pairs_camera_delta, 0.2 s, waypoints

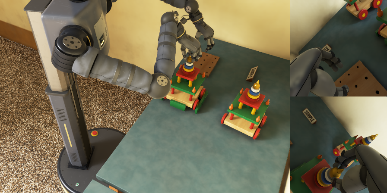R 205 -176 1354, 0 70 71, 99 10 -9, 18, tips 14 30 124, 24 63 125, 6 62 125, -10 43 56, -22 42 51. L 310 -268 1594, 0 70 72, -79 -43 43, 40, tips 15 -19 124, 24 -74 125, 7 -74 125, -10 -40 66, -22 -39 59. Base. Camera 1101, 0 -70 -71

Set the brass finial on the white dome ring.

R: position x=+1 y=+0 z=+1 rotation rx=-0.2 ry=+0.1 rz=+0.3 grip=-14 thumb thumb_x=+5 thumb_y=+17 thumb_z=-5 index index_x=-1 index_y=-7 index_z=-2 middle middle_x=+0 middle_y=-6 middle_z=-2 ring ring_x=+0 ring_y=-1 ring_z=+0 little little_x=+0 little_y=+0 little_z=+0 | L: position x=+0 y=+0 z=+0 grip=-1 thumb thumb_x=+0 thumb_y=+0 thumb_z=+0 index index_x=+0 index_y=-1 index_z=+0 middle middle_x=+0 middle_y=-1 middle_z=+0 ring ring_x=+0 ring_y=+0 ring_z=+0 little little_x=+1 little_y=+0 little_z=+0 | base forward=+0 left=+0 turn_left=+0.0
